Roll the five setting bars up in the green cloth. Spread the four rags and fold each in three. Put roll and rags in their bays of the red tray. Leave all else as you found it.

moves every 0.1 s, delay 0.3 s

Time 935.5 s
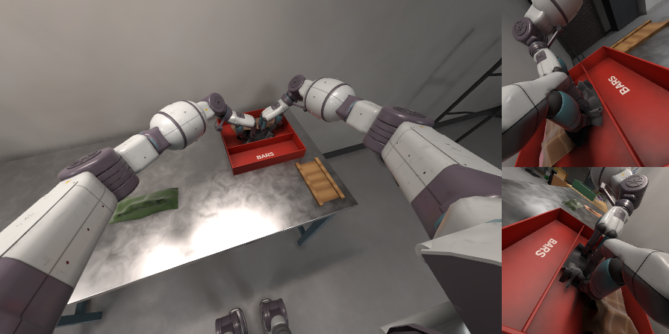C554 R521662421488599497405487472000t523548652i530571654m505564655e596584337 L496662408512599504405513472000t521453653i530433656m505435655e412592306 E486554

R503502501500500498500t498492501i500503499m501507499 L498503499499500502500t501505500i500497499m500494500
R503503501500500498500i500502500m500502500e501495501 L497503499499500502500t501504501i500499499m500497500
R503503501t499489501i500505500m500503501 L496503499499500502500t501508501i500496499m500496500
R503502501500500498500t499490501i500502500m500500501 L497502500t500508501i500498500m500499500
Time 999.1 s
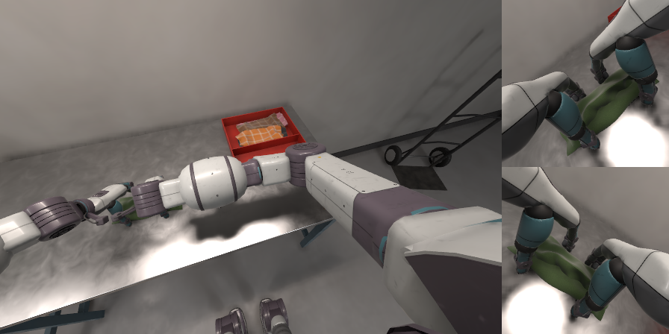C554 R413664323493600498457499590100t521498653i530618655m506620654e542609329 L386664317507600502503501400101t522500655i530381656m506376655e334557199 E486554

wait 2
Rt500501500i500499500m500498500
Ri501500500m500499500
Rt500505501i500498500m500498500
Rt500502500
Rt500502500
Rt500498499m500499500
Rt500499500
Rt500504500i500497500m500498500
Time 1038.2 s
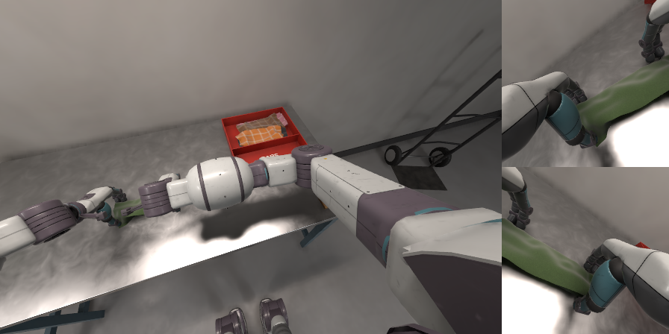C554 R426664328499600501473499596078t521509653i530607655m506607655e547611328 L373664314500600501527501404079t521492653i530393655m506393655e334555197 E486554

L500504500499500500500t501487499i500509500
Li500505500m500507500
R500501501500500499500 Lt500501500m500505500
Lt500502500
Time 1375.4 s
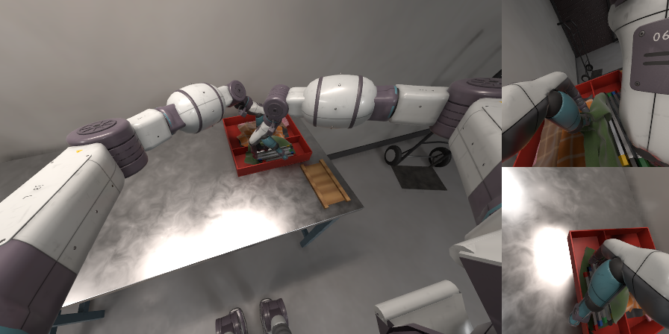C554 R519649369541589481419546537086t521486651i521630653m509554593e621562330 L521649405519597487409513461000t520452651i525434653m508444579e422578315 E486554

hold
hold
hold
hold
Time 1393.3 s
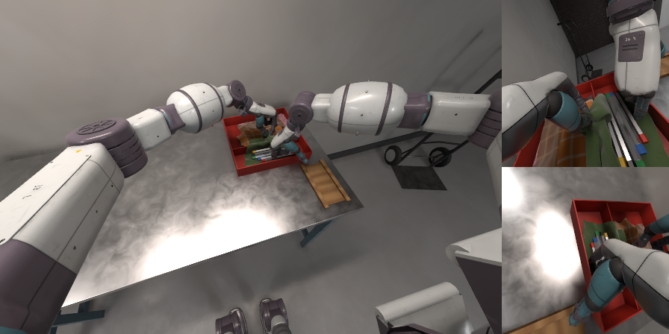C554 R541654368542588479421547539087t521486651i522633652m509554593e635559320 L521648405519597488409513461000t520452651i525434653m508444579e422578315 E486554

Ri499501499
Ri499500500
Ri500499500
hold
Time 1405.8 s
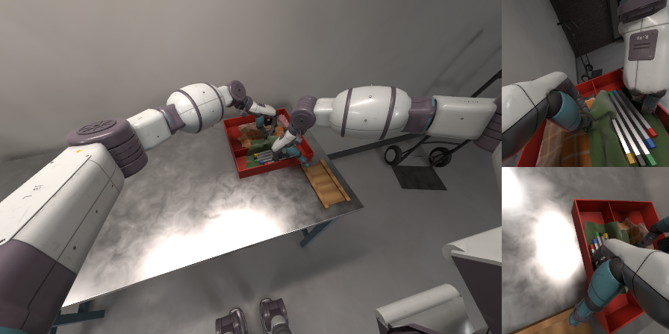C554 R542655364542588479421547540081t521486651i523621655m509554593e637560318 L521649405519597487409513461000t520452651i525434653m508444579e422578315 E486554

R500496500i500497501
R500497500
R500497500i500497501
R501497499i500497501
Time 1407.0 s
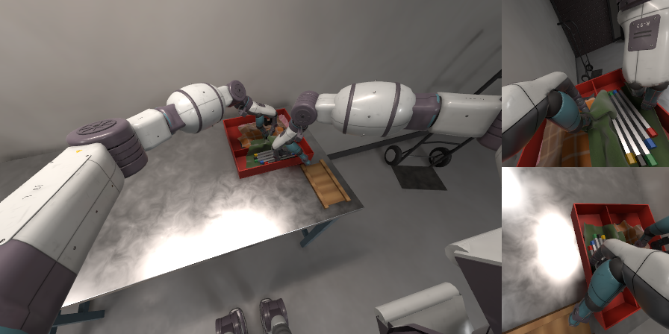C554 R542651364542588479421547540081t521486651i522620655m509554593e638559317 L521649405519597487409513461000t520452651i525434653m508444579e422578315 E486554

hold
Ri501498501
Ri501497501
hold
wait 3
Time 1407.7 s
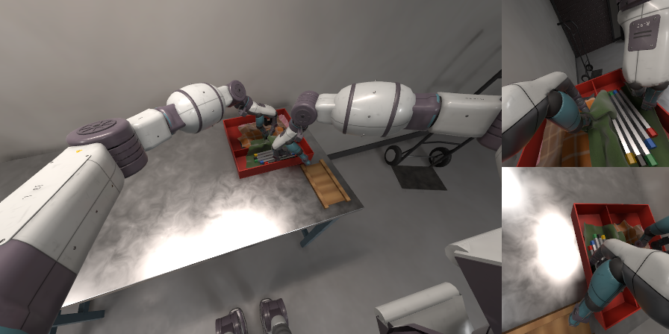C554 R542651364542588479421547540081t521486651i522621655m509554593e638559317 L521649405519597487409513461000t520452651i525434653m508444579e422578315 E486554

hold
hold
Ri501498500
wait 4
Ri501497501
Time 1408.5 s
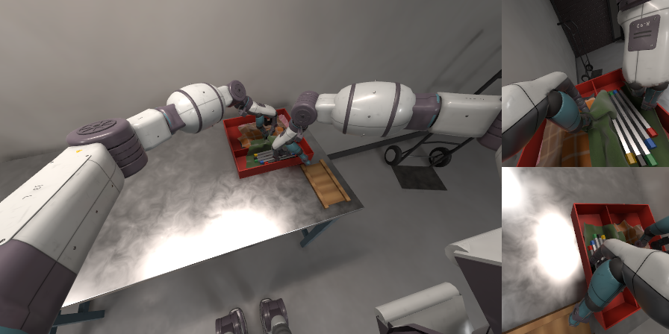C554 R542651364542588479421547540081t521486651i522620655m509554593e638559317 L521649405519597487409513461000t520452651i525434653m508444579e422578315 E486554

Ri502496501
hold
Ri501495501
Ri501495501
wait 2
Ri501494502
hold
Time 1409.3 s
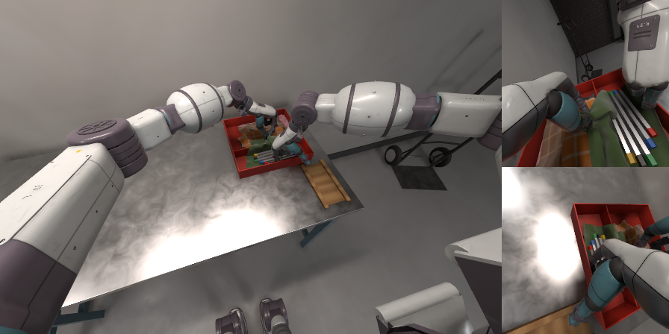C554 R542651364542588479421547540081t521486651i522619655m509554593e638559317 L521649405519597487409513461000t520452651i525434653m508444579e422578315 E486554

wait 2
Ri501496501
hold
Ri501497500
Ri501498500
Ri501499500
Ri501499500
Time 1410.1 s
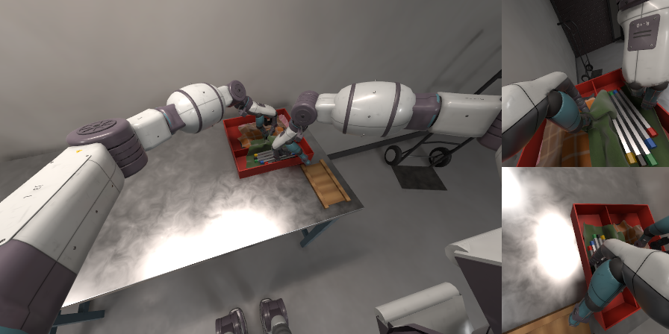C554 R542651364542588479421547540080t521486651i522619656m509554593e638559317 L521649405519597487409513461000t520452651i525434653m508444579e422578315 E486554

hold
hold
hold
Ri501497501
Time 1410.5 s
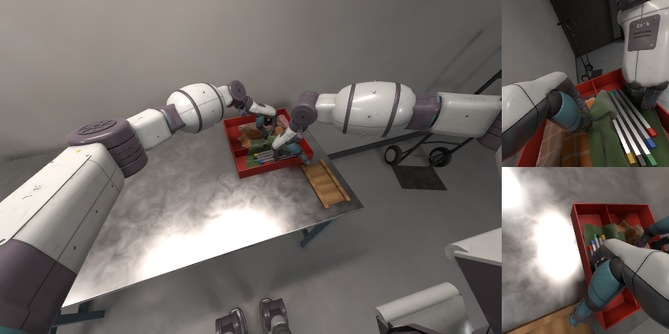C554 R542651364542588479421547540081t521486651i522620655m509554593e638559317 L521649405519597487409513461000t520452651i525434653m508444579e422578315 E486554

hold
Ri501496501
hold
hold
hold
Ri501496501
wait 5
R500496500t500508502i500495502
R499493501t500512502i499500500
R498490502t500514501i499502499
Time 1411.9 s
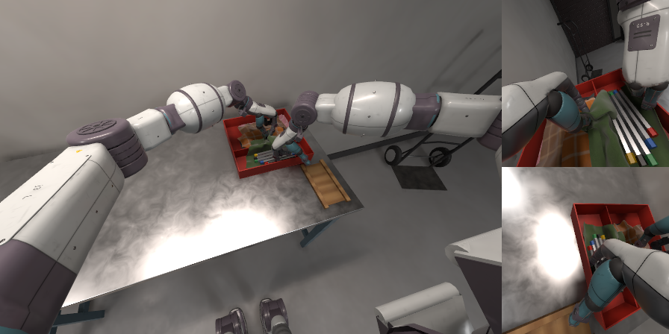C554 R542651364542588479421547540081t521486651i522619655m509554593e638559317 L521649405519597487409513461000t520452651i525434653m508444579e422578315 E486554

R498489503t500513500i500505498
R498490504t500511500e498493503
R498493504t500511500
R498496504500499500500t500511500
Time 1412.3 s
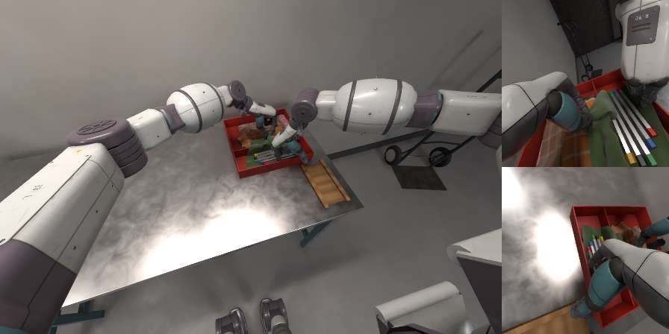C554 R542648365542588479421547539066t521499653i521616656m509554593e638558318 L521649405519597487409513461000t520452651i525434653m508444579e422578315 E486554

R498499503500498501500t500511500
R498499504500497503500t500510500
R499499503499495504500t500510500
R499500503499494505500t500508500
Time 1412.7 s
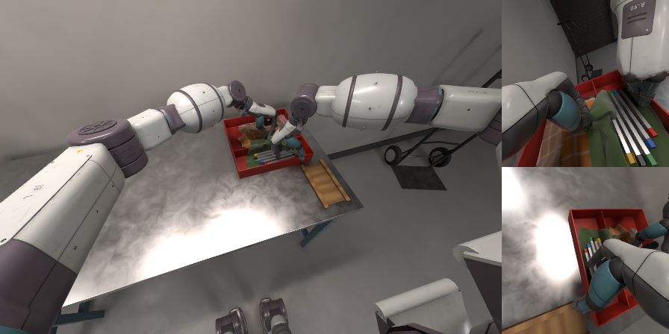C554 R541646367542588479421547539054t521512653i522618656m509554593e637556319 L521649405519597487409513461000t520452651i525434653m508444579e422578315 E486554

R499500503499493506500t500508500
R499499504499493506500t500498500i500502500
R499499504499492506500t501507498i500490501m500500497
R500500503499491507500t500497500i500503499m500501500
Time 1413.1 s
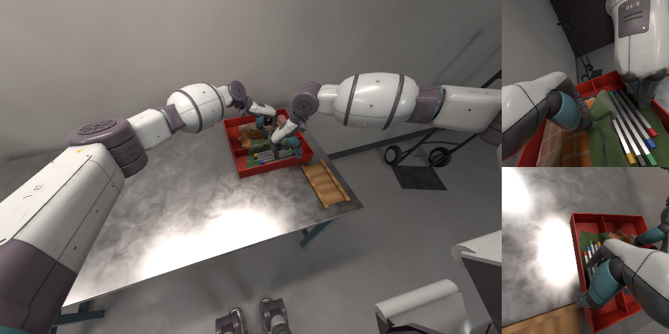C554 R540646368538591482415542532043t521523653i522618656m509554593e637557318 L521649405519597487409513461000t520452651i525434653m508444579e422578315 E486554

R500500502498491507500t500501500i500500498
R500500503498492507500t499499501i499501498m500500502
R499499504499493507500i500493499
R499500503499493506500i500491499
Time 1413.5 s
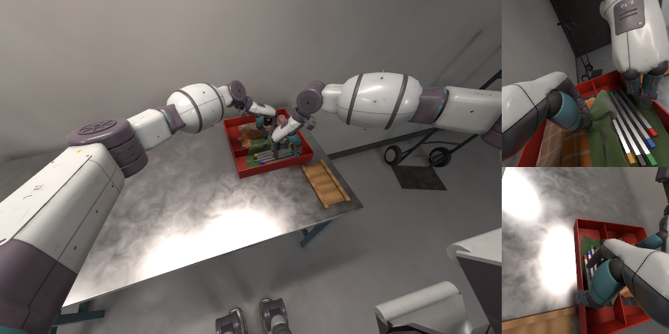C554 R539645370531594485408534521039t522526653i522616656m509555592e639557317 L521649405519597487409513461000t520452651i525434653m508444579e422578315 E486554

R499500503499493505500t500501500i500490500
R499501503498494505500t500501500i500489500
R499501504498495505500i500489500
R499503504498495504500t500501500i500489500
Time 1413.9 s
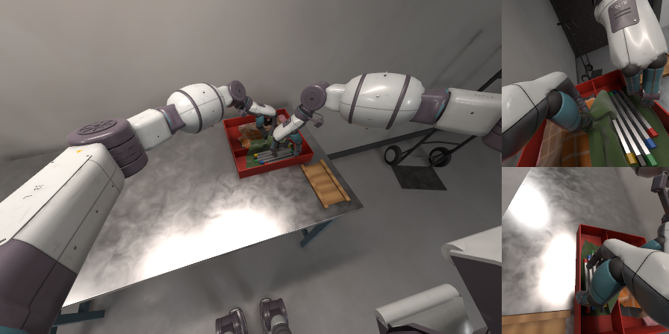C554 R539645371524596486404526510036t521526653i522609654m509554593e640558316 L521649405519597488409513461000t520452651i525434653m508444579e422578315 E486554

R499504503498495504500t500502500i500489500
R499504503497495504500t501504499i501495500m500500499
R499504504497495504500t501518496i502484497m500500496
R499505504497495504500t500499500i500499500m500500499
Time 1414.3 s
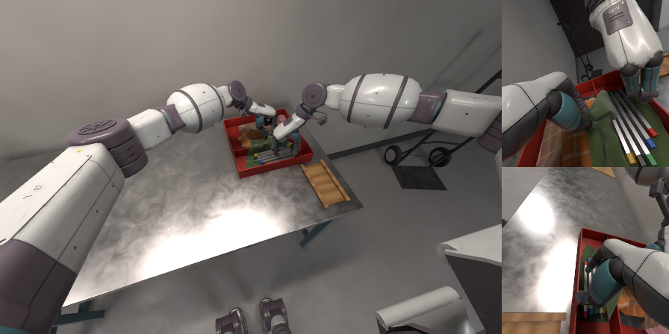C554 R538646372520597486402520503029t521526653i522597654m509554593e639560316 L521649405519597488409513461000t520452651i525434653m508444579e422578315 E486554

R499505503498495503500t500498500i500499500m500500501
R500505503498496502500t499491502i499504502
R500504503498497502500t500496501
R500503502498497502500
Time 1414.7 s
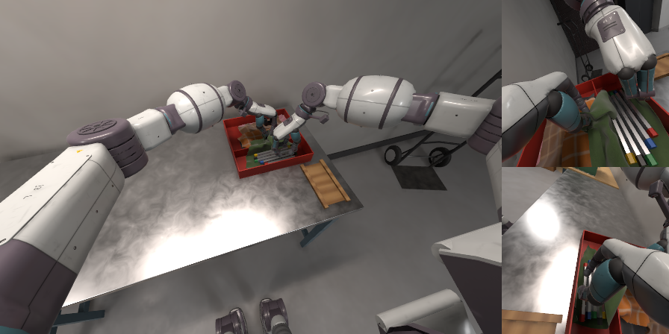C554 R537648374515597483401514494015t522534652i523586654m509554591e637563317 L521649405519597488409513461000t520452651i525434653m508444579e422578315 E486554

R499502501
hold
hold
R500500500
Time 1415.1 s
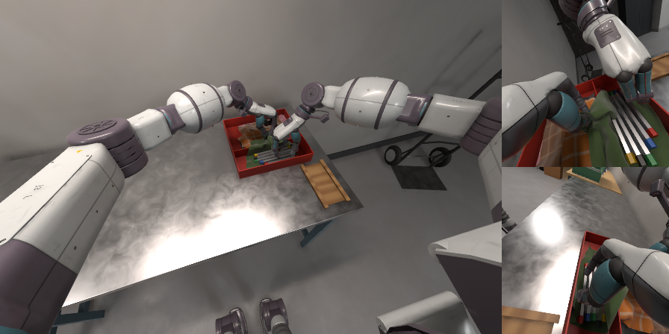C554 R537649375513597481401511488023t521528653i522588655m509554593e635565318 L521649405519597488409513461000t520452651i525434653m508444579e422578315 E486554

hold
R499500500t500503500i500496500
R495500499500500501500i500496499e498498503
R491500498t501510498i502489498m500500498
R486500497501500502500t500502500i500499500m500500501
R483501497501500502500t500505499i500495499m500500499
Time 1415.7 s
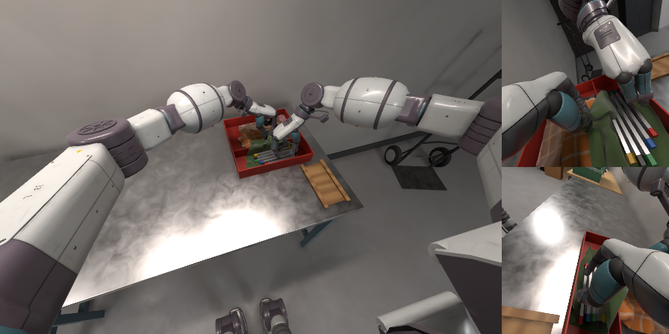C554 R537650375513597481401511488021t521529653i522587655m509554593e635565319 L521649405519597487409513461000t520452651i525434653m508444579e422578315 E486554

R480501496501500502500t499497501i499504501m500500501
R478501495501501502500
R477500495502501503500
R476500495502500503500t500499500e493502505
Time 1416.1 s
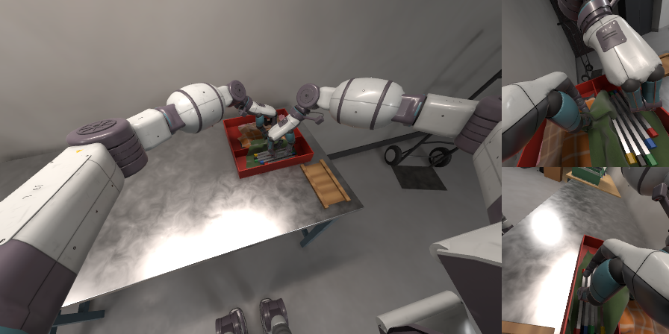C554 R531650374510598482401508488013t522534653i523581654m509554592e633565320 L521649405519597488409513461000t520452651i525434653m508444579e422578315 E486554

R476500496502500503500e492501506
R476501496501501503500e492503506
R478502495501501503500
R480501495501500503500
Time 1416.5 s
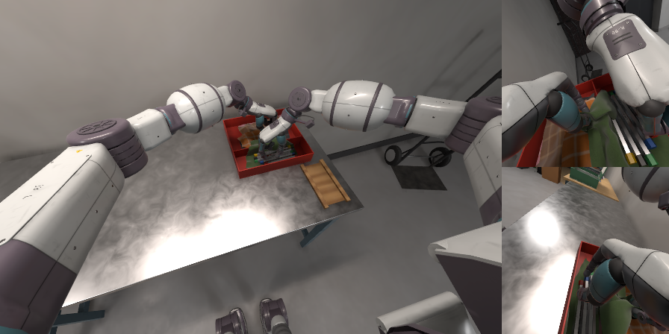C554 R520650372507598484401505489017t521532653i523584655m509554593e630567322 L521649405519597487409513461000t520452651i525434653m508444579e422578315 E486554

R484500498502500503500
R488502498
R490503498501500502500
R491504499
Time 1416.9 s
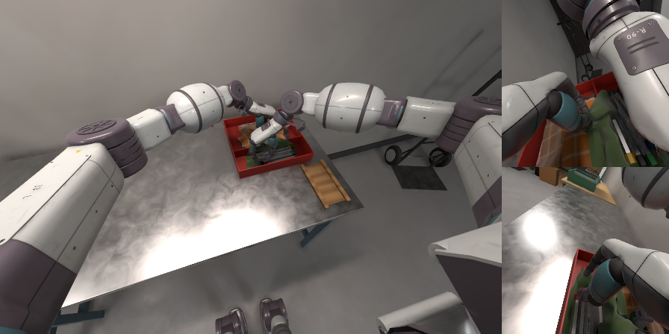C554 R511650370503599485401501490017t521532653i523584655m509554593e627568324 L521648405519597488409513461000t520452651i525434653m508444579e422578315 E486555

R492507499500500502500
R493510499
R494511499501500501500
R494511500501500501500
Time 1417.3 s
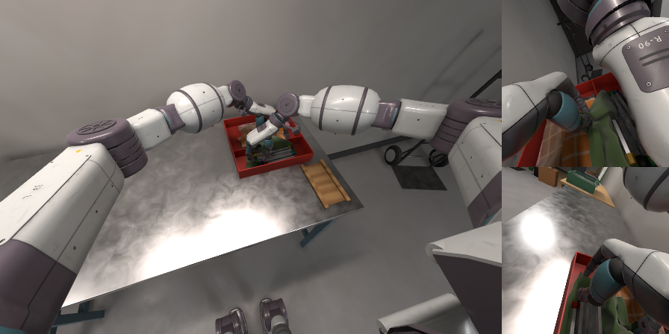C554 R508651369501599487401499490017t521532653i523584655m509554593e625570325 L521649405519597488409513461000t520452651i525434653m508444579e422578315 E486554

R495511499501500502500
R496510499e497503501
R497508499
R497505501
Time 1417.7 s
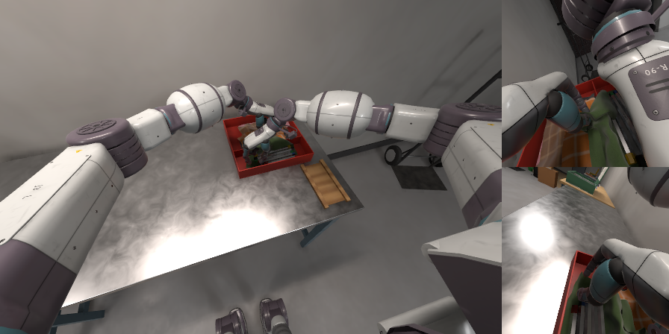C554 R505655369499599487401498490017t521532653i523584655m509554593e623573325 L521649405519597488409513461000t520452651i525434653m508444579e422577315 E486555

hold
R500501500
hold
hold
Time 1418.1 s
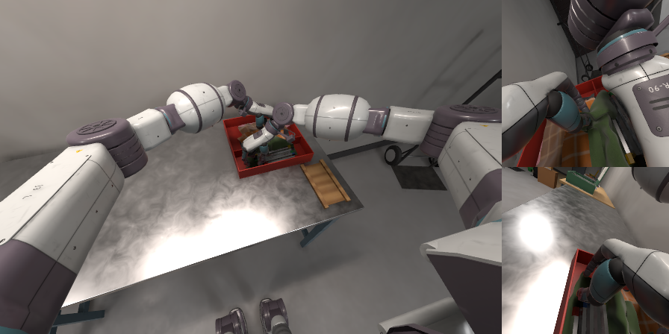C554 R503659369498599488401497490017t521532653i523584655m509554593e622574326 L521649405519597488409513461000t520452651i525434653m508444579e422578315 E486554

R500503500
R500506500500501500500
R501507500
R501506500
R501505500
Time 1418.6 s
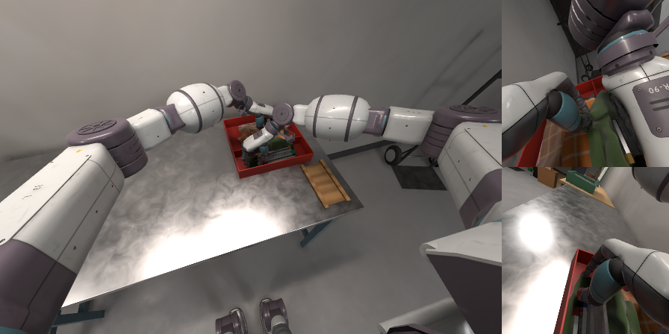C554 R503660369498599488401497490017t521532653i523584655m509554593e622575326 L521649405519597488409513461000t520452651i525434653m508444579e422578315 E486554

R500504499
R500503499
R500503499
R500504500500501501500
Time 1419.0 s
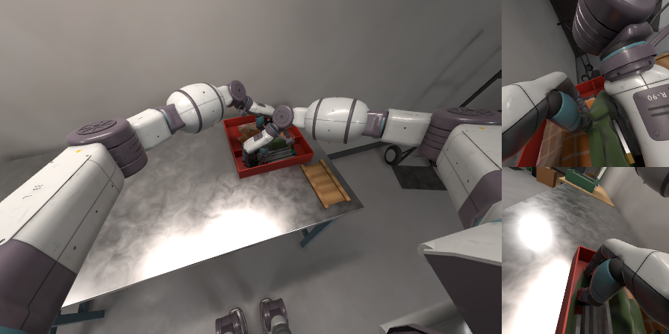C554 R504662369498599488400497491017t521532653i523584655m509554593e622576325 L521649405519597487409513461000t520452651i525434653m508444579e422578315 E486554

hold
hold
Rt500501501i500499500
R501504499t500503500i500496499
